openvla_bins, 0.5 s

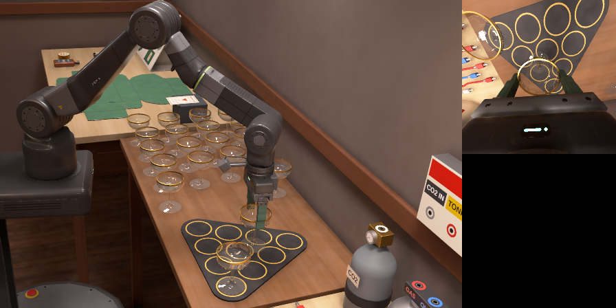R 62 153 1410, -6 89 45, -21 -46 86, 81. Base. Camera 908, 6 -89 -45

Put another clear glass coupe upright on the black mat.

130 158 103 129 127 128 178 128 128 128
